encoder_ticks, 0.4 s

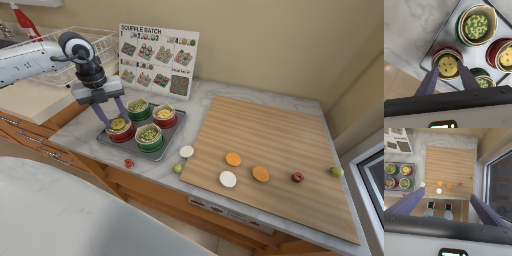R joints 155 11 -90 64 129 -115 62, 348 -51 536, 34 0 -94, 0 -100 0, 128. L joints 78 86 -77 109 -90 91 -108, 374 451 67, 0 0 -100, 76 -65 1, 53. Torso joints 316. Head 25 48. Camera 141 33 463, 61 28 -74, 42 -91 0
3814,2170,1028,2773,3515,734,2758,128,2940,3032,1174,3293,1022,3088,821,53,316,2333,2594

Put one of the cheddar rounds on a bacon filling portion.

3814,2170,1028,2774,3515,734,2758,128,2946,3029,1181,3296,1026,3102,827,68,316,2331,2595
